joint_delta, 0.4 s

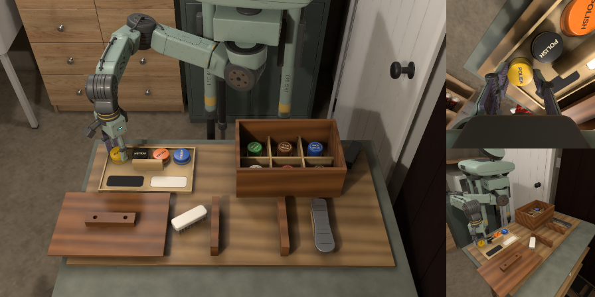R joints 104 101 -78 108 104 -98 -136, 534 -345 51, 0 0 -100, 61 79 0, 47. Torso joints 565. Base. Camera 1466 131 1097, -68 -11 -72, -15 99 -1

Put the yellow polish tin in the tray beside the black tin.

R502494494505493507501491
